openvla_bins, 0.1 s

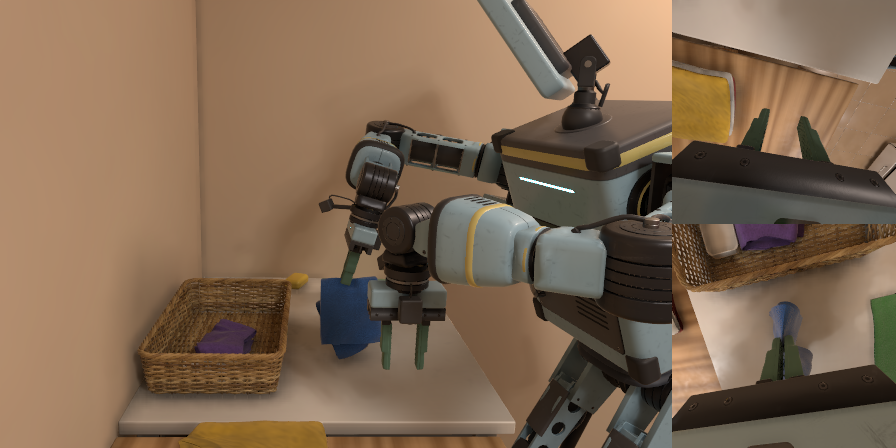R 22 112 1144, -29 94 20, -6 -23 97, 4. L 102 208 843, -2 97 22, 100 1 5, 40. Base. Camera 1337, 3 -97 -22

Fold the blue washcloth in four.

135 137 131 128 128 128 0 128 128 128 128 128 128 93 128 128 128
